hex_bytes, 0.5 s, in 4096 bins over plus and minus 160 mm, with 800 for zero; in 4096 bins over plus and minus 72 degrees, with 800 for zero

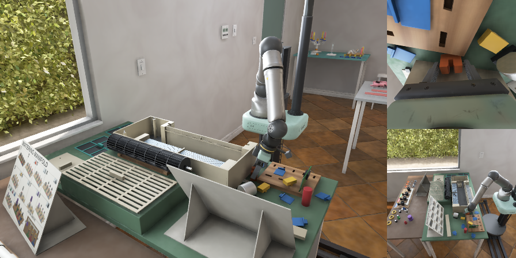R 250 662 1050, -33 94 10, -29 0 -96, 61. Base. Camera 688, -1 40 92, 100 2 0

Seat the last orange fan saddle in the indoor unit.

8068038027FE7F9801A61800800800
